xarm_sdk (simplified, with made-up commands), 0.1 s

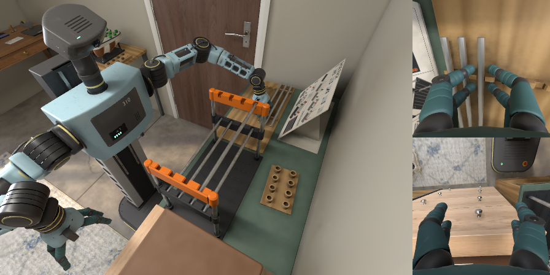R 302 -340 255, 0 0 -100, 0 100 0, 112, tips 19 -66 131, 19 66 131, -19 66 131, -19 -66 131. L 447 583 32, 25 1 -97, -97 -5 -26, 20, tips 19 18 131, 19 -18 131, -19 -18 132, -19 18 131. Base. Camera 707 -274 835, -41 52 -75, 83 55 -7
right.set_servo_cartesian([301.7, -340.0, 255.0, -179.9, -0.1, 180.0])
right.set_gripper_position(850)
right.move_thumb(18.6, -65.9, 131.1)
right.move_index(18.6, 65.8, 131.2)
right.move_middle(-18.6, 65.8, 131.2)
right.move_ring(-18.6, -65.7, 131.2)
left.set_servo_cartesian([446.9, 582.8, 32.5, -165.2, -0.1, -87.0])
left.set_gripper_position(153)
left.move_thumb(18.8, 18.2, 131.1)
left.move_index(18.6, -18.1, 131.2)
left.move_middle(-18.6, -17.6, 131.5)
left.move_ring(-18.6, 18.2, 131.1)
base.move(0.0, 0.0, 0.0)

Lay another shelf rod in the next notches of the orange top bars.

right.set_servo_cartesian([301.7, -340.2, 255.0, -179.9, 0.0, 180.0])
right.move_thumb(18.6, -65.8, 131.2)
right.move_index(18.6, 65.7, 131.2)
right.move_middle(-18.6, 65.7, 131.2)
left.set_servo_cartesian([448.3, 583.4, 28.7, -165.1, 0.0, -87.0])
left.set_gripper_position(151)
left.move_thumb(18.8, 18.1, 131.1)
left.move_index(18.6, -18.5, 131.2)
left.move_ring(-18.6, 18.4, 131.1)
base.move(0.1, -0.1, 0.0)
